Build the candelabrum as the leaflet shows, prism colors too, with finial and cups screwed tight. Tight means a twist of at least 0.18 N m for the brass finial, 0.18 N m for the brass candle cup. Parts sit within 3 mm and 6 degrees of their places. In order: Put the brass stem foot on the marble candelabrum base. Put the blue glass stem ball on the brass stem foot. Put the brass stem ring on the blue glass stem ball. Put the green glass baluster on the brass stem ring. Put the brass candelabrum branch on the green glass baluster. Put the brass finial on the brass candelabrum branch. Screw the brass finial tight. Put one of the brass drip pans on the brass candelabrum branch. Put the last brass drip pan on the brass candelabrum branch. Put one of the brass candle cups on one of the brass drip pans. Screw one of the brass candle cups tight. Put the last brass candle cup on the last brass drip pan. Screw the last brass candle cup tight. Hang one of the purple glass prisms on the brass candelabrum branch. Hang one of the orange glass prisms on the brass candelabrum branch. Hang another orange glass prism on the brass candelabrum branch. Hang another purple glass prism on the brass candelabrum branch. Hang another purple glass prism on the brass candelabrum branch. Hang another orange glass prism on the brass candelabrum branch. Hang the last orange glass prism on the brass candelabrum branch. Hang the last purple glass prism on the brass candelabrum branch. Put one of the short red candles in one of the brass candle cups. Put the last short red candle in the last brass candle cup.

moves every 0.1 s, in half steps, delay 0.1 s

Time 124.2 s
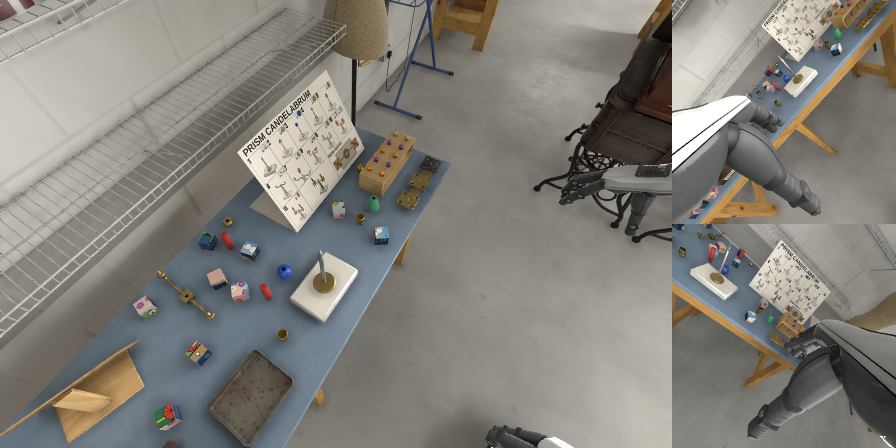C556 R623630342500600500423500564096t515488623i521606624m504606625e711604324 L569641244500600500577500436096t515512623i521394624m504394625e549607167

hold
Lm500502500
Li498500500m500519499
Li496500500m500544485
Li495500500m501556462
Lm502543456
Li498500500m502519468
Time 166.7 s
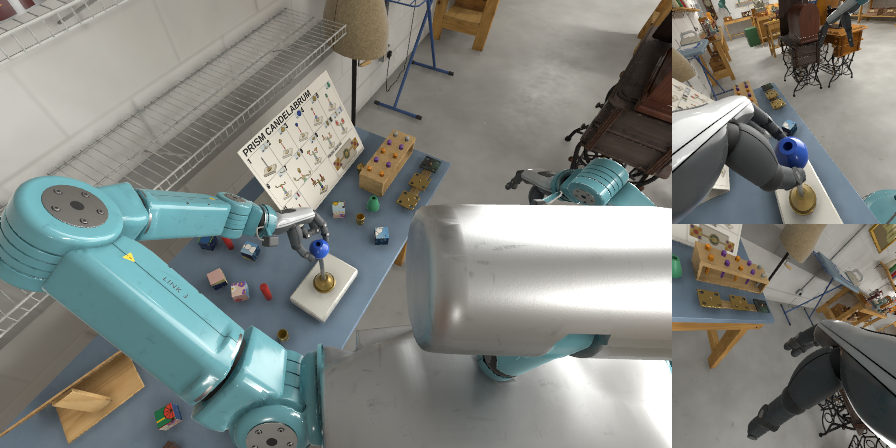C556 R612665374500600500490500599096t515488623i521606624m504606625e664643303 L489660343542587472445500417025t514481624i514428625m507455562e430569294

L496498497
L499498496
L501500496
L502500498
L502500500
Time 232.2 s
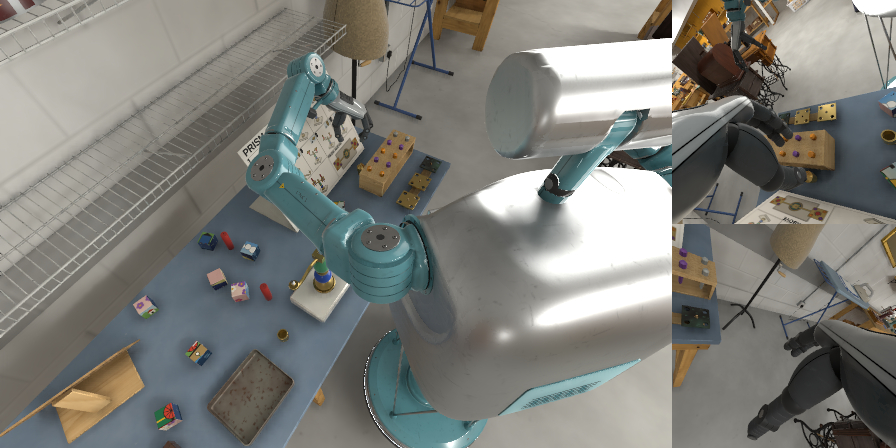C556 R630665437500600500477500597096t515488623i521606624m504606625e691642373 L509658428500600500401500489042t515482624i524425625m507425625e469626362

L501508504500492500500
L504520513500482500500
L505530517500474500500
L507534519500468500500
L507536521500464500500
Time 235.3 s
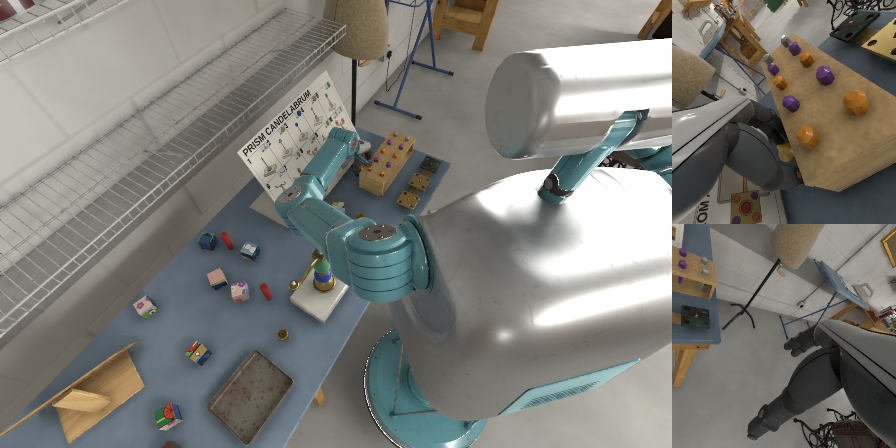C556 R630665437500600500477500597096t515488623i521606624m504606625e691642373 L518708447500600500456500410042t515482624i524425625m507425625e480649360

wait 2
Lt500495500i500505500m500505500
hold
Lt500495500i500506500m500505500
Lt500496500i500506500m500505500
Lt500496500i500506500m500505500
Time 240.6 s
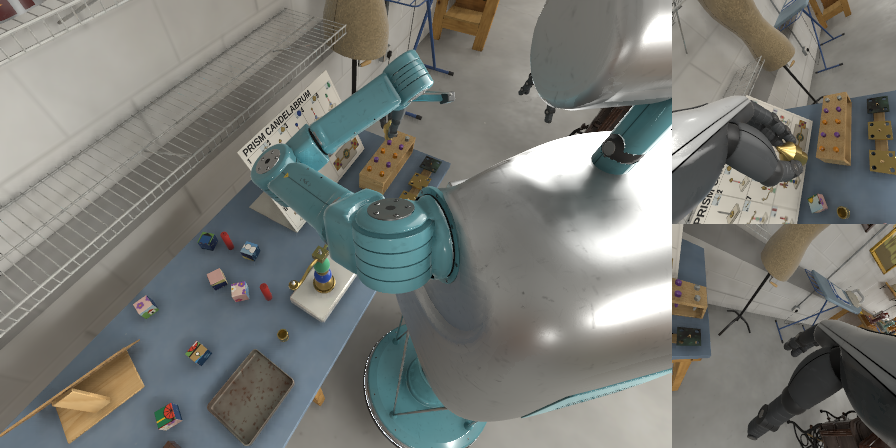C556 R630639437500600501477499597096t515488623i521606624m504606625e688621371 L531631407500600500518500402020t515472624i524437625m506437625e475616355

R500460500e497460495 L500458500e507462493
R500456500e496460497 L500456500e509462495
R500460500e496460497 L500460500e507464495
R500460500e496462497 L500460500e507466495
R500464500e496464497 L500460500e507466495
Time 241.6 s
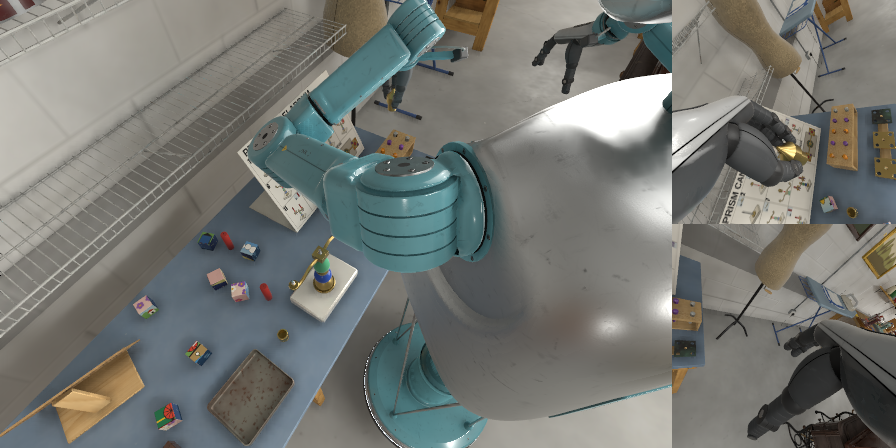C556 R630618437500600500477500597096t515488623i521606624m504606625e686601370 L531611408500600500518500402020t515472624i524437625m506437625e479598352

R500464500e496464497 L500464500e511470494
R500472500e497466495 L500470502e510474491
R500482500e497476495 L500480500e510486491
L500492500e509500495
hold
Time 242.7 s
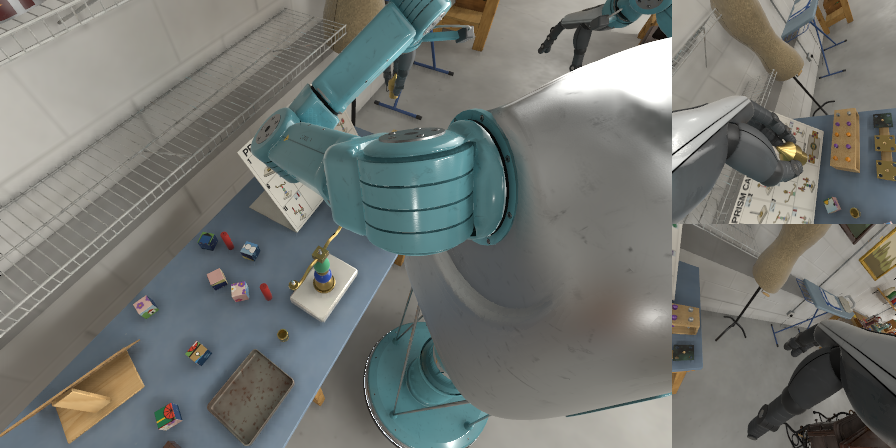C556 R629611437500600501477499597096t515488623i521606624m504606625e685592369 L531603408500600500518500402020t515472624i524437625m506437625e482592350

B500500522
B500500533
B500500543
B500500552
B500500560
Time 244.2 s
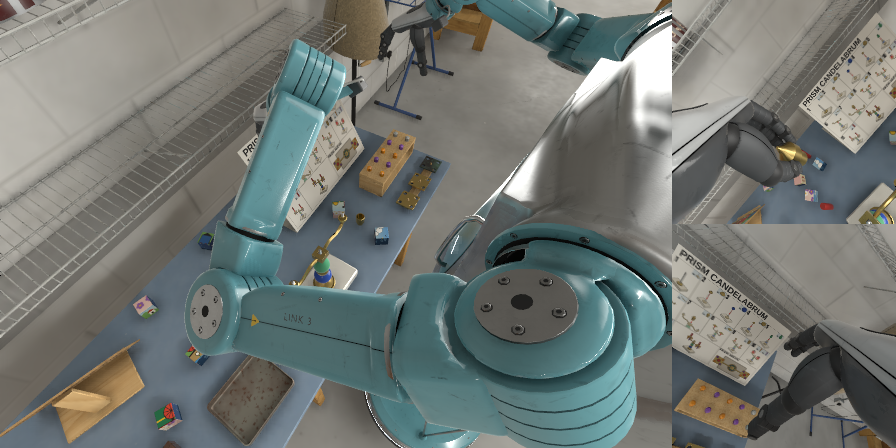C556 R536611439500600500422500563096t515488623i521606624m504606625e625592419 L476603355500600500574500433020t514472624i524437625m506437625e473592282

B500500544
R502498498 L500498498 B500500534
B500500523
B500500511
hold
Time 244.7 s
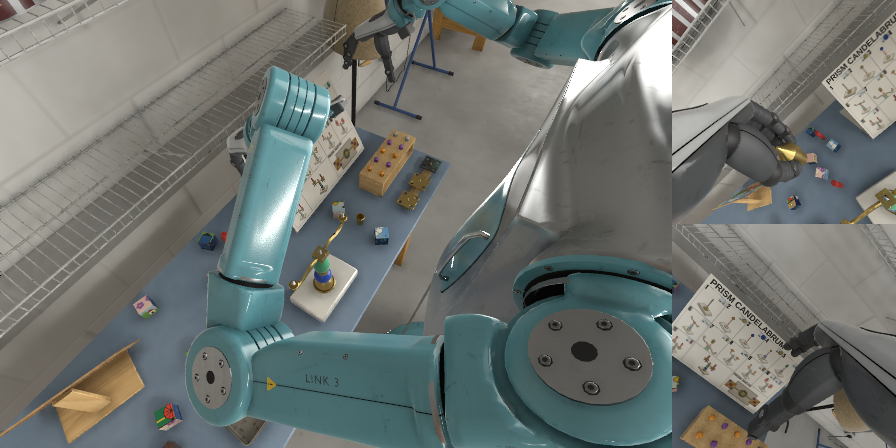C556 R518611432500600500414500552096t515488623i521606624m504606625e607592424 L470603341500600500583500444020t514472624i524437625m506437625e477592266

R500500500
hold
hold
L507520497500496500500
L515544494500492500500
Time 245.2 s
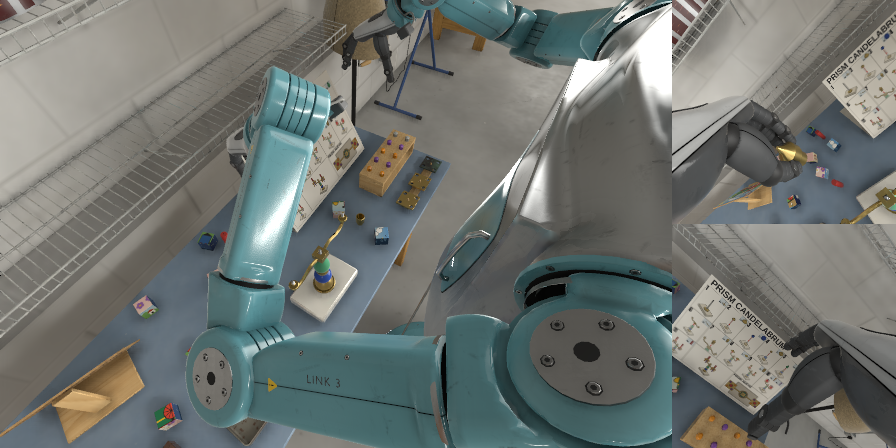C556 R518611432500600500414500552096t515488623i521606624m504606625e606592425 L470604341500600500583500445020t514472624i524437625m506437625e477592266

L522568492500488500500
L526582490500486500500
L528592489500482500500
L531594487502480500500
L533592487502482502500
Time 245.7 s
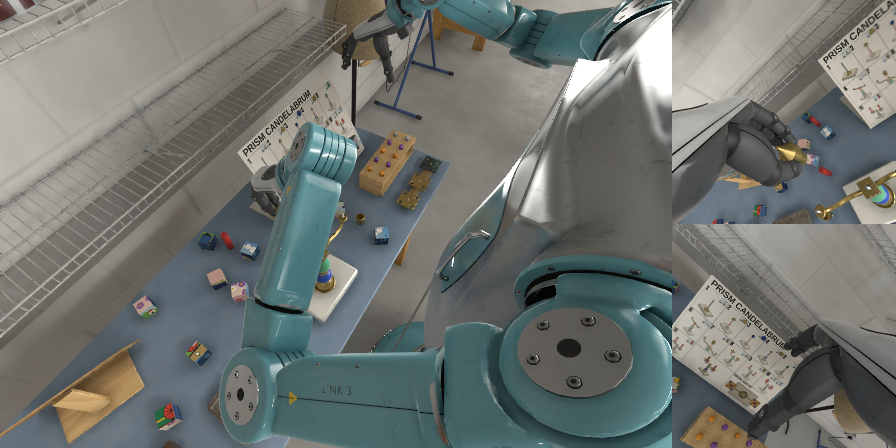C556 R518611432500600500414500552096t515488623i521606624m504606625e606592425 L477624339500600500590499456020t514472624i524437625m506437625e483602262

L535590488500484502500e534538481
L537586486500486500500e531534483
L537580486500490500500e532530481
L526564490
L513546494t503485496
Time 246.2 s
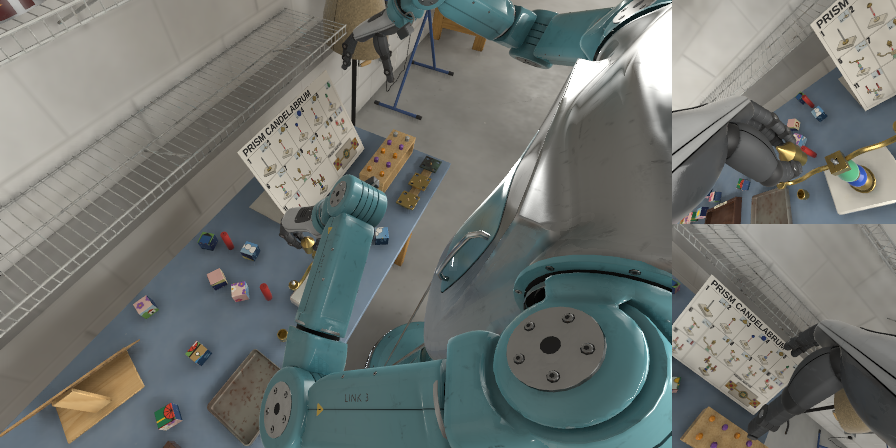C556 R518611432500600500414500552096t515488623i521606624m504606625e606592425 L486646335500600500595500467020t514472624i524437625m506437625e493612257

L505524497
L500508500
hold
hold
hold
L509500520
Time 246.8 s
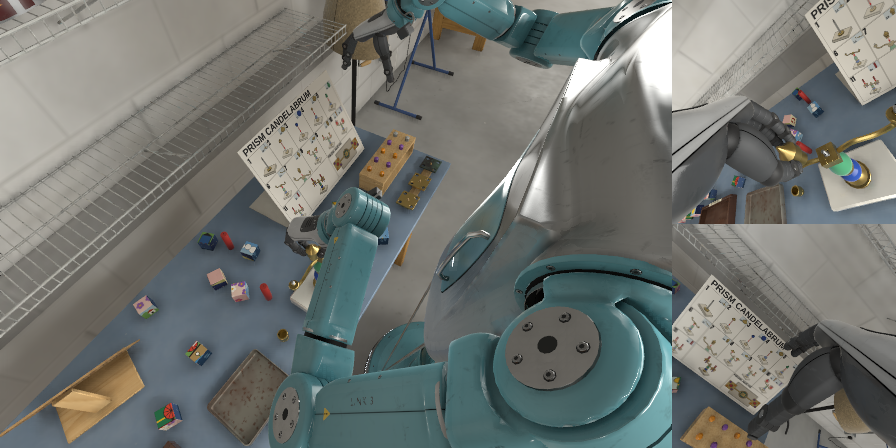C556 R518611432500600500414500552096t515488623i521606624m504606625e606592425 L487651335500600500595500467020t515472624i524437625m506437625e495614256

L516504537
L514510535
L509514520
L505510509
L502504502
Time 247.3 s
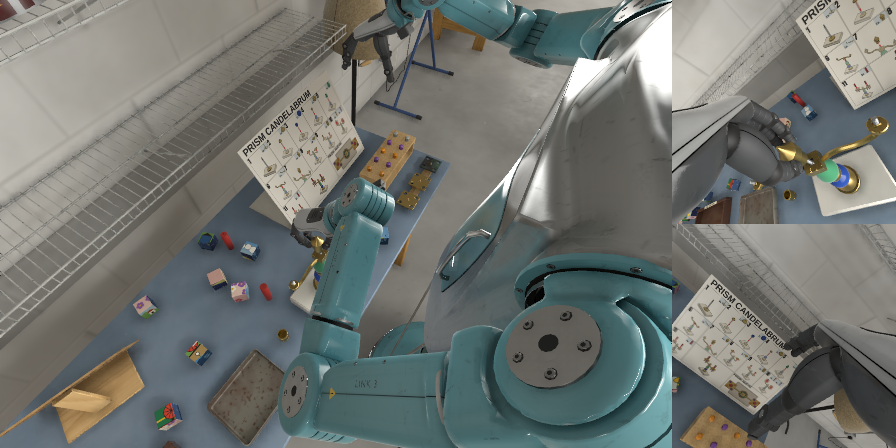C556 R518611433500600500414500552096t515488623i521606624m504606625e606592425 L489653341500600500595500467020t515472624i524437625m506437625e497616262

hold
hold
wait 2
L500502500
L500504500
L500504500
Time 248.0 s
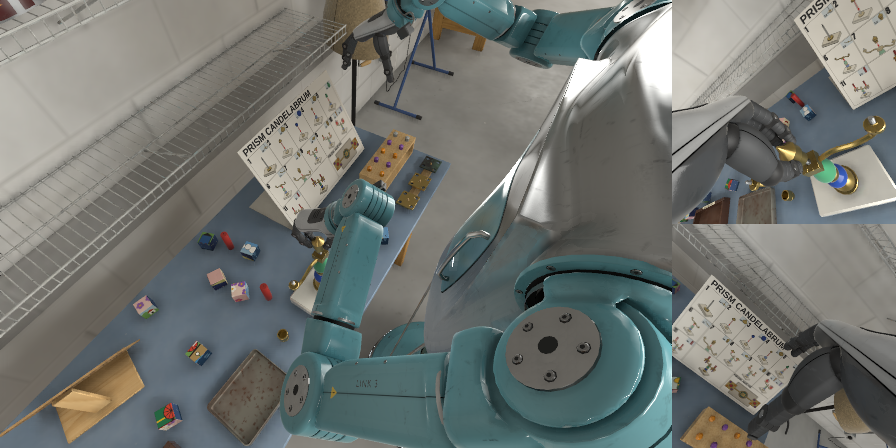C556 R518611432500600500414500552096t515488623i521606624m504606625e606592425 L489654342500600500595500467020t515472624i524437625m506437625e497616262

L500504500
L500506500
L500506500
L500508500
L498496500
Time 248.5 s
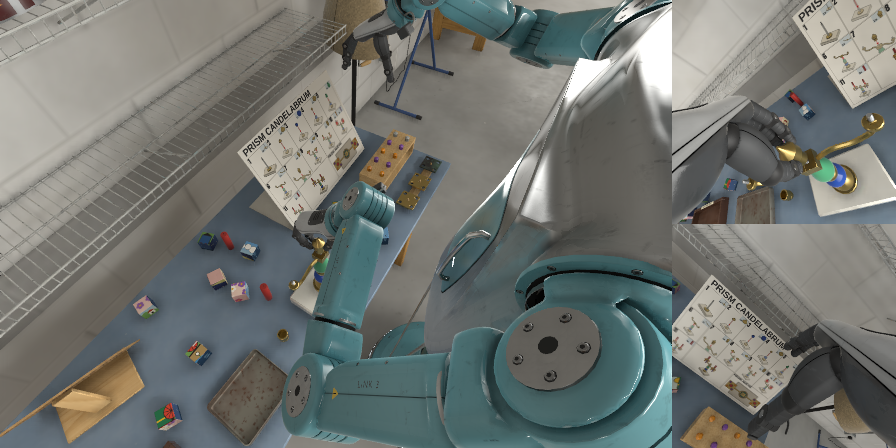C556 R518611432500600500414500552096t515488623i521606624m504606625e606592425 L489656342500600500594500467020t515472624i524437625m506437625e498616262

hold
hold
hold
hold
hold
L498500502
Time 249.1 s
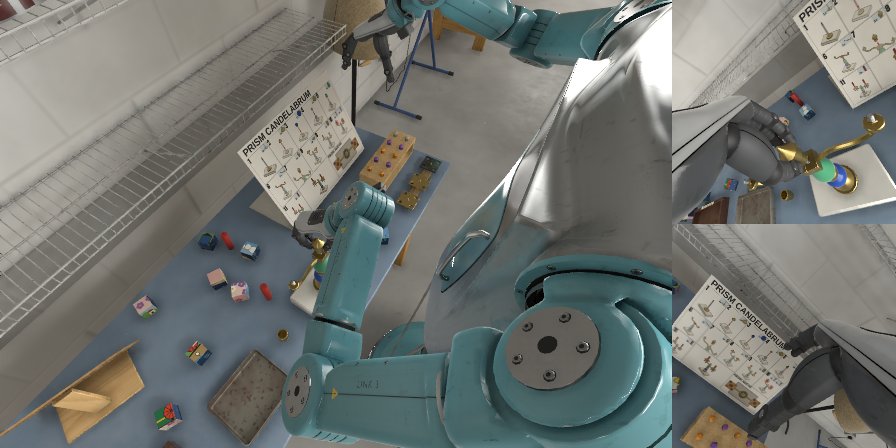C556 R518611432500600500414500552096t515488623i521606624m504606625e606592425 L489655342500600500594500467020t515472624i524437625m506437625e498616262

hold
hold
L498500498
hold
L500500498
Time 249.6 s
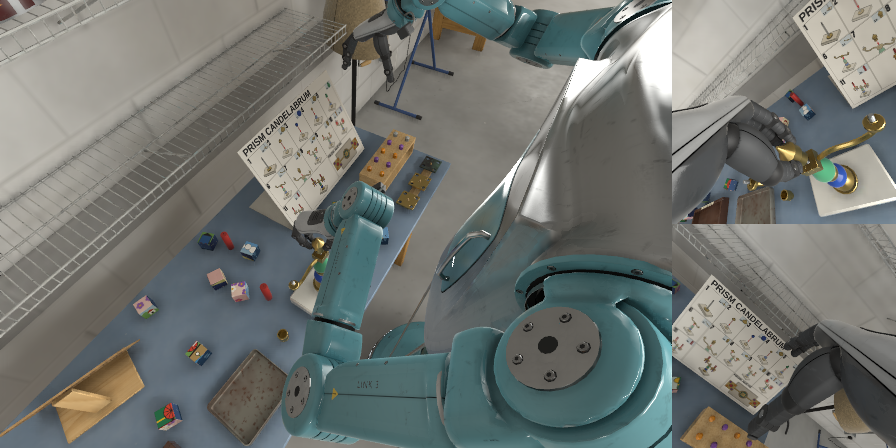C556 R518611432500600500414500552096t515488623i521606624m504606625e606592425 L489655341500600500594500467020t515472624i524437625m506438625e498616262

L502500500
L502500502
hold
L500500502
hold
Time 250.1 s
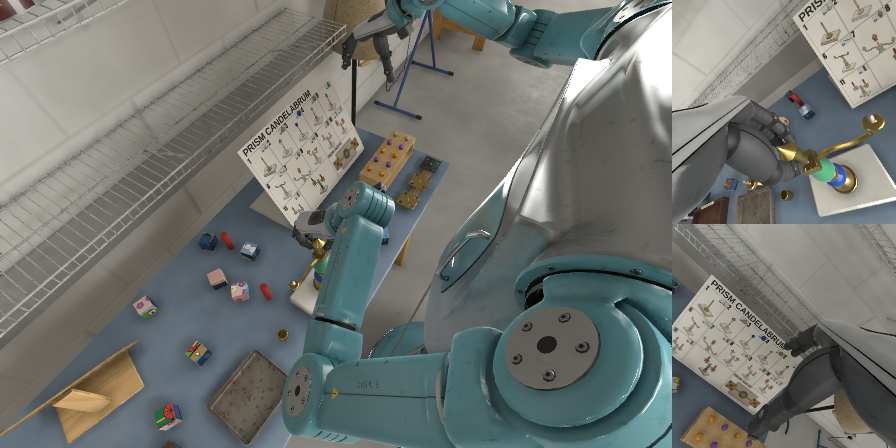C556 R518611432500600500414500552096t515488623i521606624m504606625e606592425 L489655342500600500595500467020t515472624i524437625m506438625e498616262

L498500502
L498500500
hold
hold
hold
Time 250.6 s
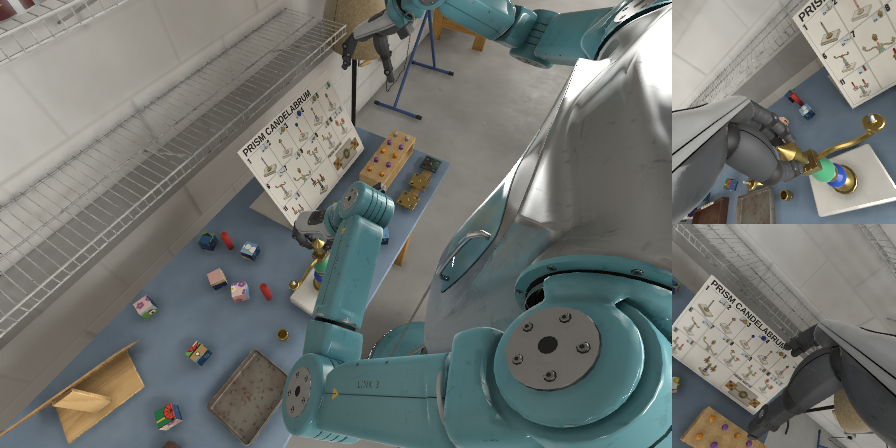C556 R518611432500600500414500552096t515488623i521606624m504606625e606592425 L489656342500600500594500467020t515472624i524437625m506438625e498616262

hold
L500500500
L500502500
L500506500
L500508500
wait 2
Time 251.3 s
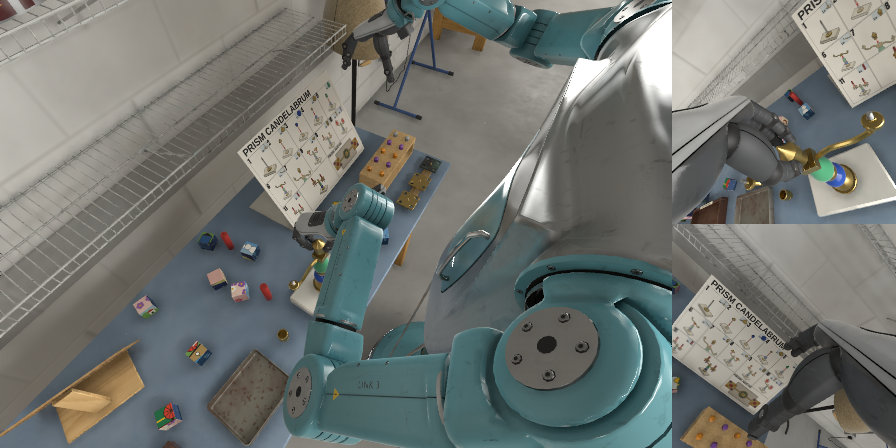C556 R518611432500600500414500552096t515488623i521606624m504606625e606592425 L489657342500600500595500467020t515472624i524437625m506438625e498617261

hold
L498502502500544500500t502486496m500505498
L500504502500588500500t502487497i499508498
L498500500500608500500t502487497i499507498m500504498e435442428
L500500500500610500500t501488497m500503499
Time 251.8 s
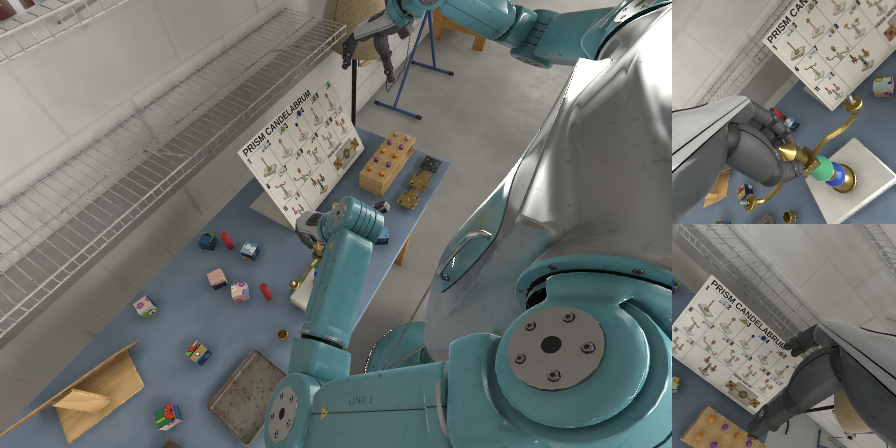C556 R518611432500600500414500552096t515488623i521606624m504606625e606592425 L489657342499600500574500433020t515473624i524438625m506438625e494613255

L500502500500610498500
L500502498500610498500i498506498
L500500498500600498500t500489497
L500500498500590498500
L498502500500586500500
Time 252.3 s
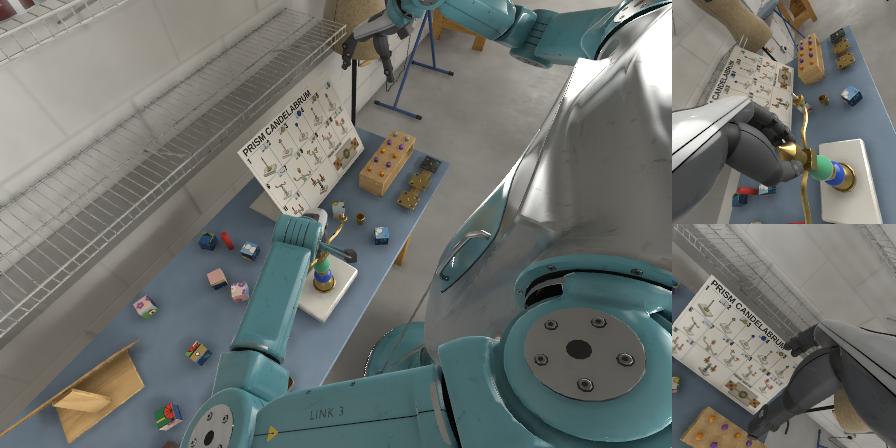C556 R518611432500600500414500552096t515488623i521606624m504606625e606592425 L490657342499600500490500401020t515472624i523437626m506437625e479595248

L498502500500584500500
L498500500500584500500
L498500500498594500500
L498500500498604500500
L498500500500610498500i499508498
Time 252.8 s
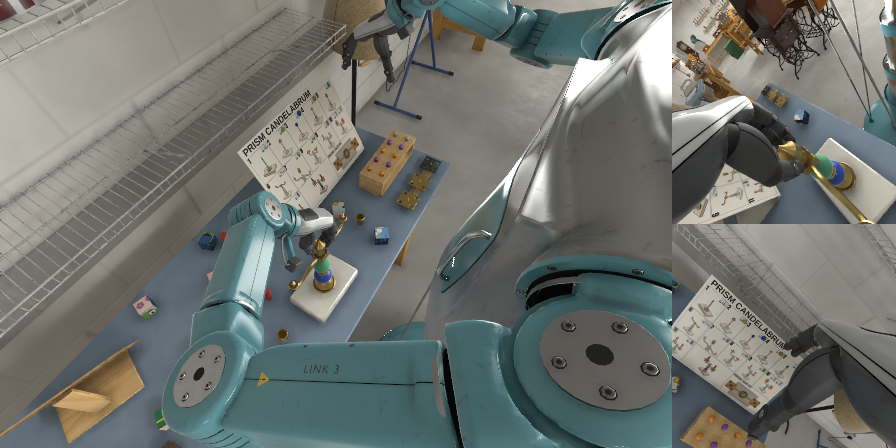C556 R518611432500600500414500552096t515488623i521606624m504606625e606592425 L490657342499600500421499438020t516472624i523436626m506437625e475589260

L498500498500610500500
L500500498498610500500t499491498e530482613
L498500498498612502500
L498500500498610502500
L498500500500610502500
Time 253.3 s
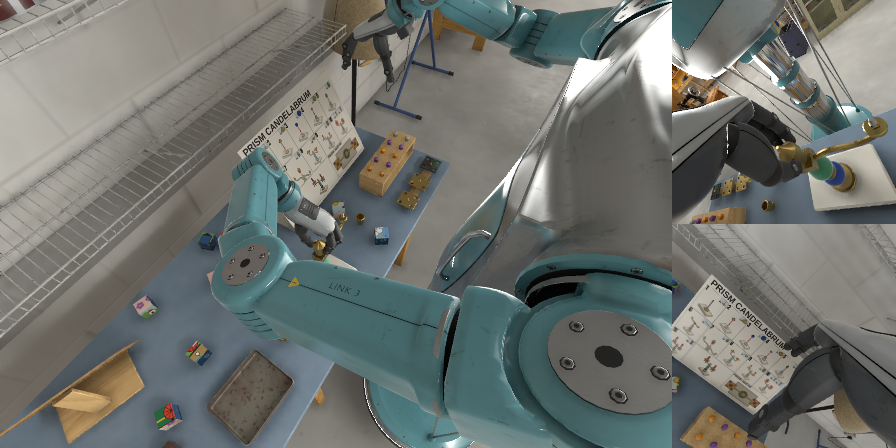C556 R518611433500600500414500552096t515488623i521606624m504606625e606592425 L490657342500600501405500532020t514472624i524436626m506437625e481587286

L498500500500610502500e539480568
L498500498500610502500
L498500500500608502500e522496528
L498500500500606502500e512508510
L498500500500572502500
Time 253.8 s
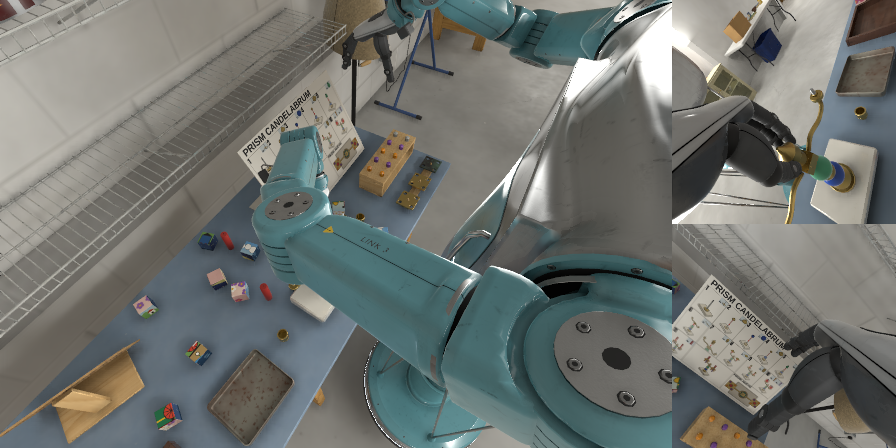C556 R518611433500600500414500552096t515488623i521606624m504606625e606592425 L490657342500600501475499597020t513472624i524437626m506437625e490583302

L498500500500530502500
L498500500500506500500t502489497i499506498
hold
hold
L498500500500492500500t502493499i500503499m500502499
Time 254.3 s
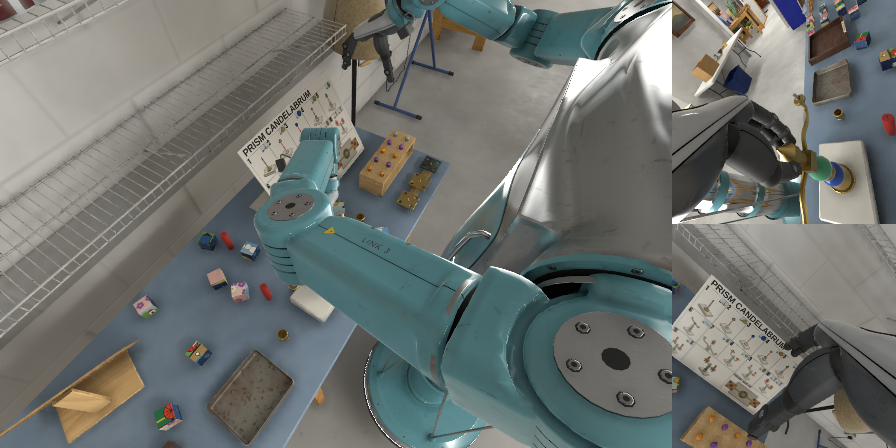C556 R518611432500600500414500552096t515488623i521606624m504606625e606592425 L490657341500600500499500600020t513473624i523438625m506437625e491584302

L498500500500480500500t500499500i500501500m500501500
L498500500500446500500t500501500i500499500m500499500
L498500500500410500500t500501500i500498500m500498500
L500502500500390500500t500502500i500497500m500498500
L500502500502388500500t501503500i500497500m500498500
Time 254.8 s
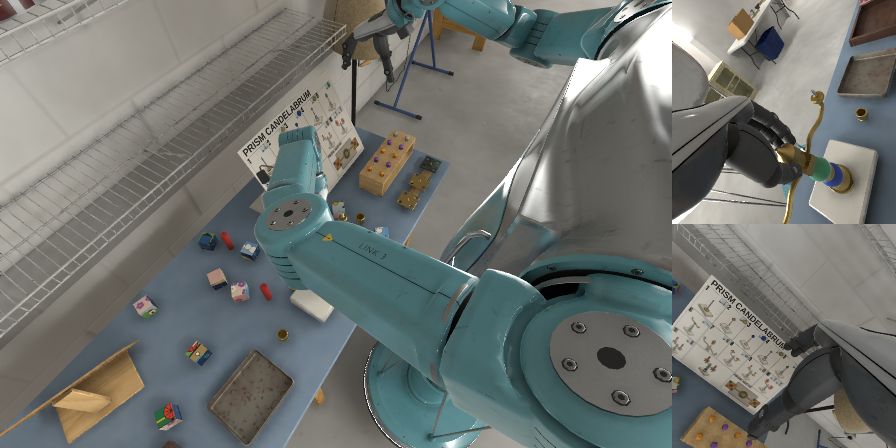C556 R518611432500600500414500552096t515488623i521606624m504606625e606592425 L489657341499600500454500589024t513474624i524436625m506434626e491586301

L500500500502388498500t501505500i500493500m500494499e463516441
L500500500502388498500t502503500m500493499
L500500500500390498500
L500500500500390498500m500499500
L500500500502388498500e470524387
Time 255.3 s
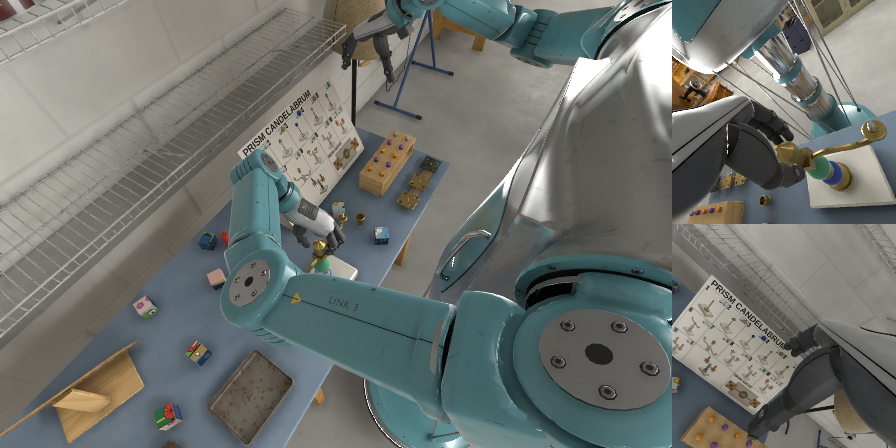C556 R518611432500600500414500552096t515488623i521606624m504606625e606592425 L489657341499600500400499509035t514478624i524429625m506427625e483591285

L500500500502388498500
L500500498502390498500
L502500500502390500500
L504498501502392498500e511522411
L506498501504394499500e537550425
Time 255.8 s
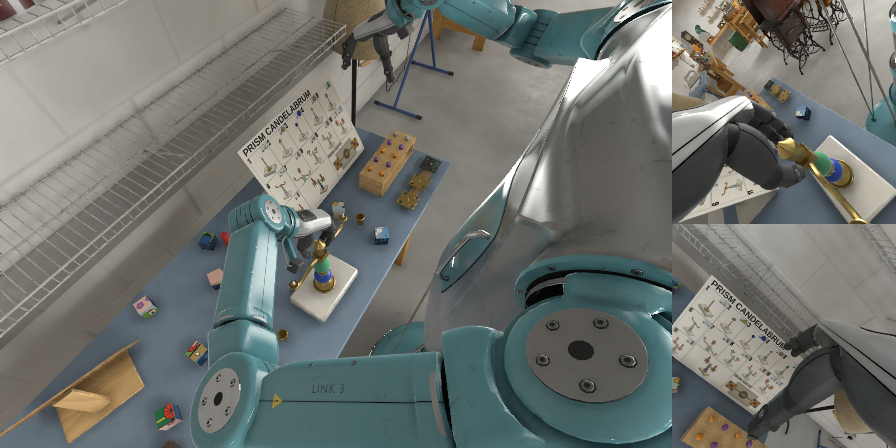C556 R518611432500600500414500552096t515488623i521606624m504606625e606592425 L489658341499600499439499420035t515478624i524428625m506428625e479596257

L502500500502394500500e558570443
L500500500502394500500
L500498502502392500500
L502498502502390502500
L502498502502388502500
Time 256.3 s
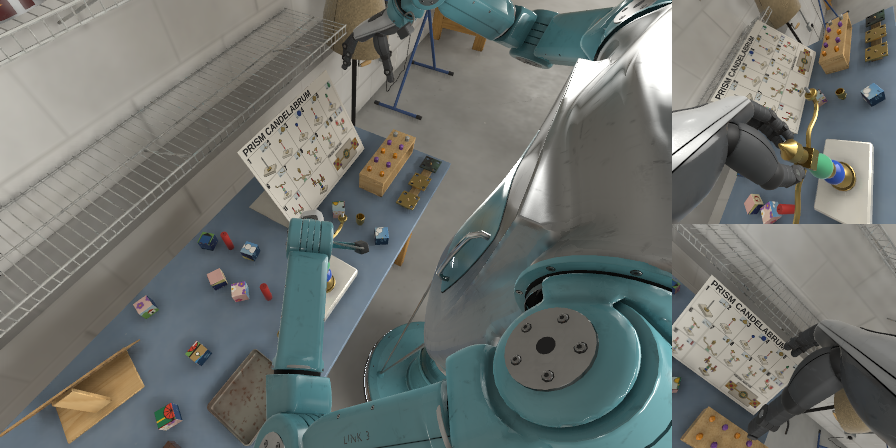C556 R518611432500600500414500552096t515488623i521606624m504606625e606592425 L489657341501600500531500405035t515478624i524428625m506428625e492611245

L502500500500388502500
L502500500500388502500
L500500500500388502500
L502498500500388502500
L504500501498392500500e564504602
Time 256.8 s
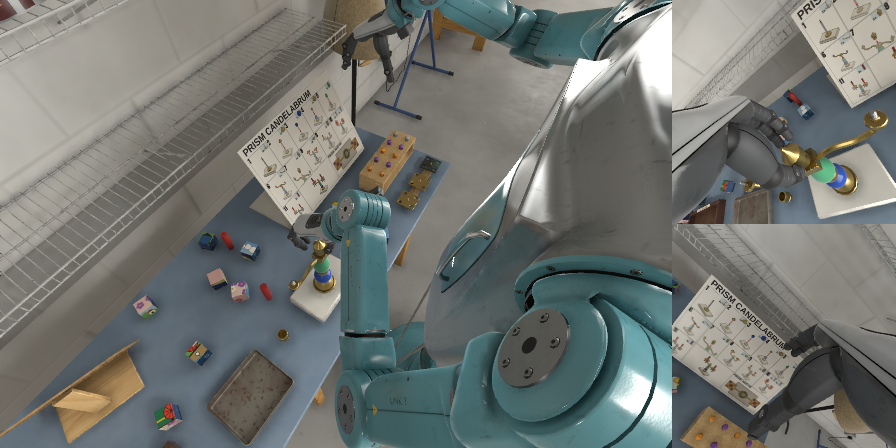C556 R518611432500600500414500552096t515488623i521606624m504606625e606592425 L488657341500600501597500476035t515479624i524428625m506428625e514625260

L504498503498426500500
L502498502498468502500t501499500
hold
hold
hold
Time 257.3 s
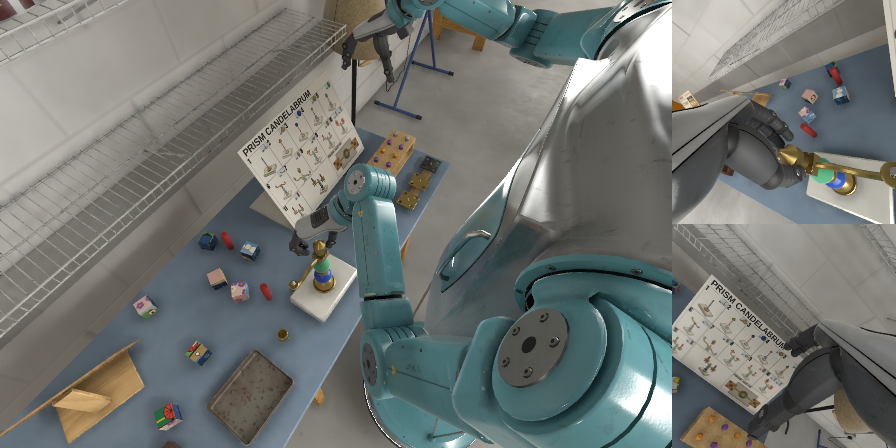C556 R518611432500600500414500552096t515488623i521606624m504606625e606592425 L489657341500600501598500519035t515479624i524428625m506428625e522626275

L504500503i500505500m500504500
L508500501
Li500505500m500505500
L502500500500508500500i500505500m501505500
L500500502500544500500i500505500m501504500
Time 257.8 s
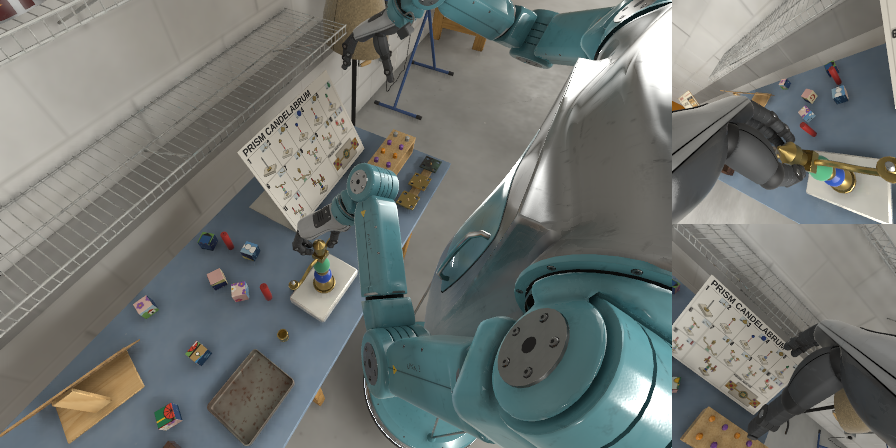C556 R518611432500600500414500552096t515488623i521606624m504606625e606592425 L490657341500600500598500519030t515478624i524434625m506433625e523626275

L498502500500586500500i500505500m500505500
L500500498500608500500i500506500m500505500e432490401
L502500498500612500500t500497500i500502500m500501500
L502500500500614498500t500493499i499504498m500501499
L504500501500614498500t500489498i498505497m500502498
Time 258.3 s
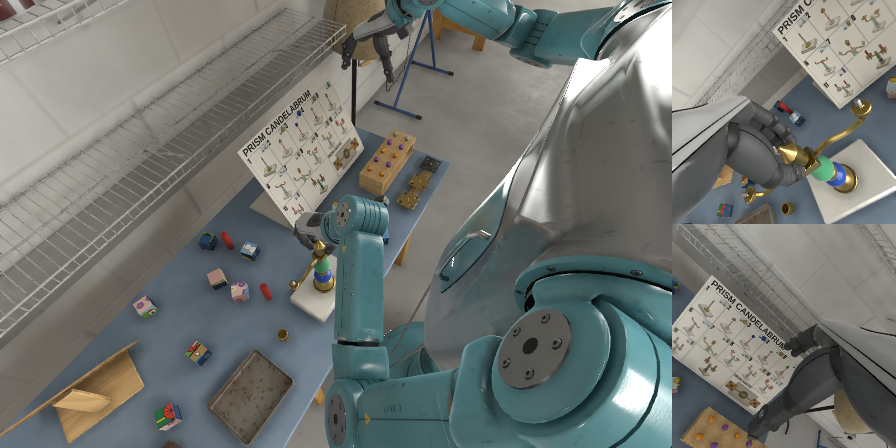C556 R518611432500600500414500552096t515488623i521606624m504606625e606592425 L489657342499600500581501442024t515477624i525437626m507437625e511624257

L504500499500614498500
L504500499500612498500t501491498i499508498m500505498
L502498498500610498500i499509498
L502498498500608498500t501493499
L500500498500608498500
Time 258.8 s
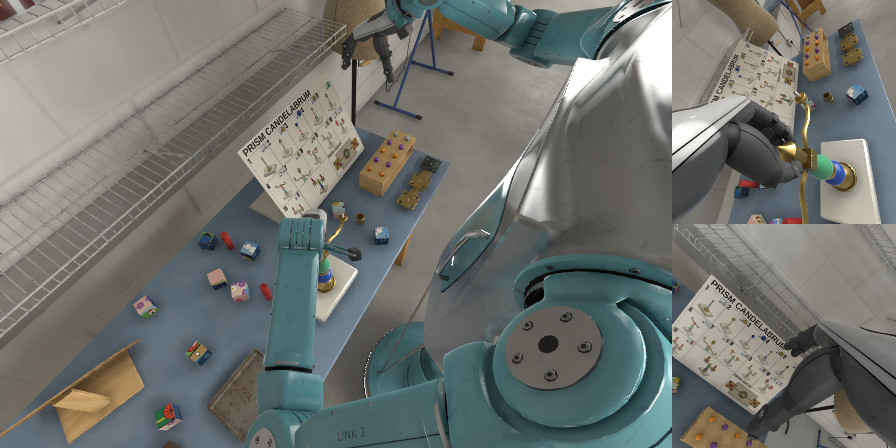C556 R518611433500600500414500552096t515488623i521606624m504606625e606592425 L489658342499600500494500400021t515473624i524436626m507437625e490609246

L501500496498608498500
L501500496498610498500
L501500496498612498500
L499500496498612498500
L499500496498614500500
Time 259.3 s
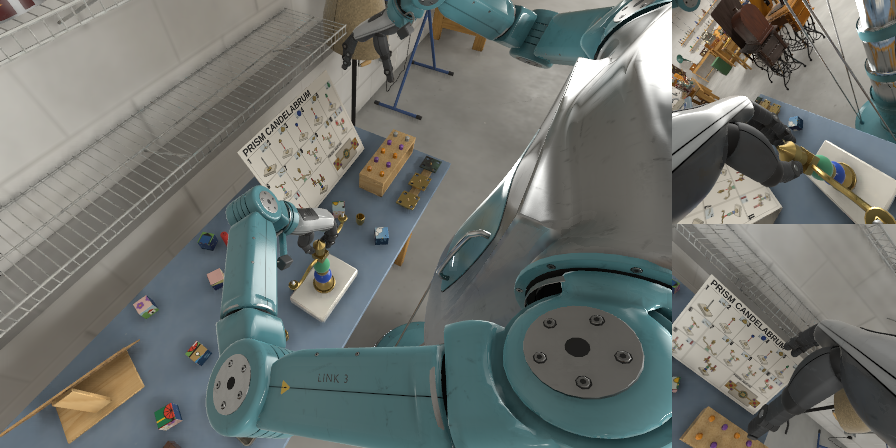C556 R518611433500600500414500552096t515488623i521606624m504606625e606592425 L490658342500600501413500450021t514473624i524436626m507437625e481599262

L498500498498614502500
L498498498498614502500
L498498498498612502500
L496500497500612500500t503492498
L496498499500612500500e531468570
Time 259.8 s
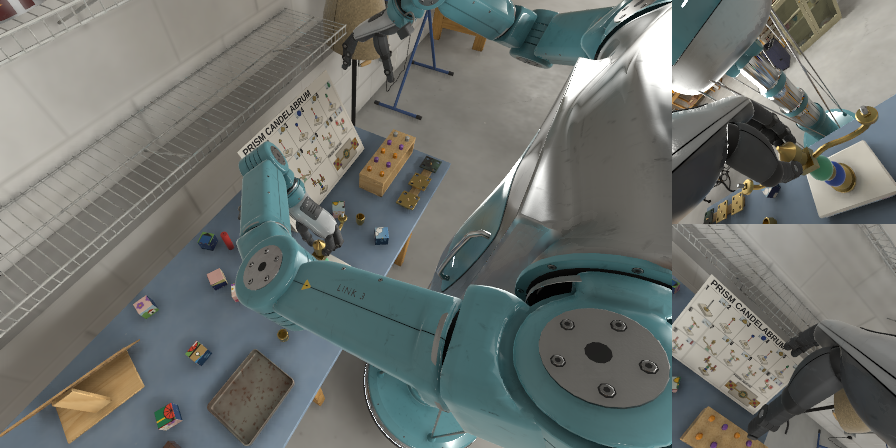C556 R518611433500600500414500552096t515488623i521606624m504606625e606592425 L490658342500600501412500548021t514473624i524437626m507437625e486592290

L496498499500612502500
L496498499499612504500
L498500502500610502500e505482517
L500500502500576500500
L500500502500532500500
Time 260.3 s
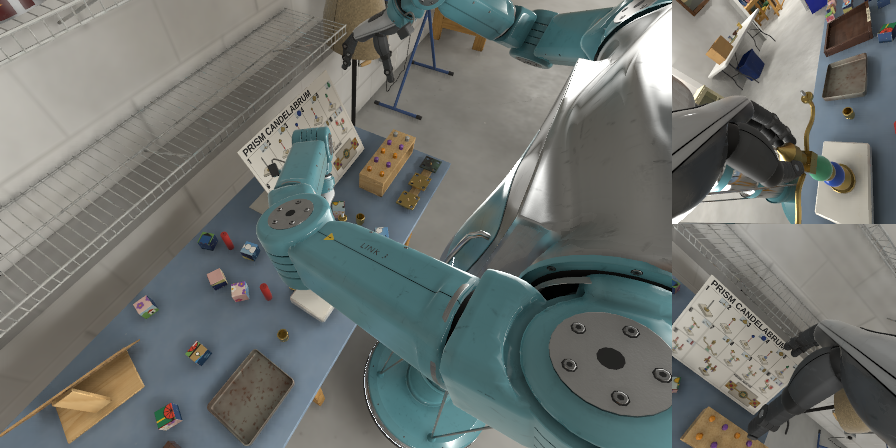C556 R518611432500600500414500552096t515488623i521606624m504606625e606592425 L490658341500600500492500600020t516473624i524438626m507438625e491586301

hold
hold
L500500502502494500500t500495499i500504499m500503499
L500500502502482500500t500499500i500501500m500501500
L498500502502446500500t500501500i500499500m500499500
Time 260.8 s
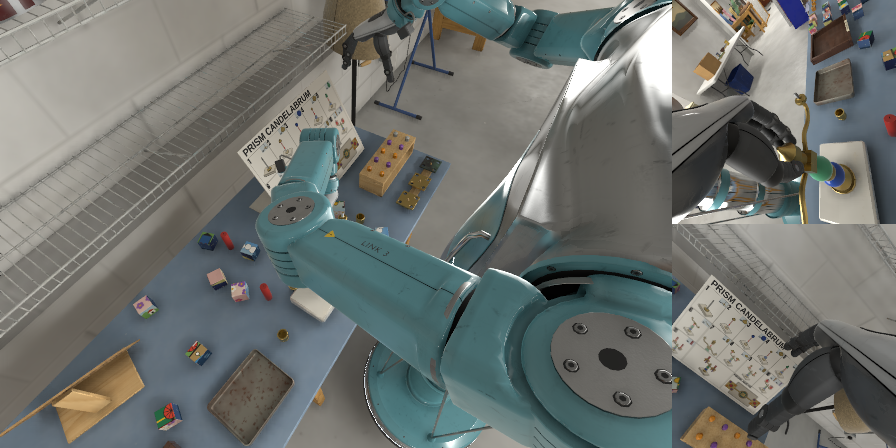C556 R518611432500600500414500552096t515488623i521606624m504606625e606592425 L490657341500600500496500600021t516474624i524438626m507438625e491585302

L498500502502410500500t501502500i499498500m500499500
L500500502500390500500t501502500i499498500m500499500
L502502502500388498500t500503500i500497500m500499499e480512464
L502502500500390498500t500504500i500492500m500494499
L500500500502390500500t499502500i500492499m500493499
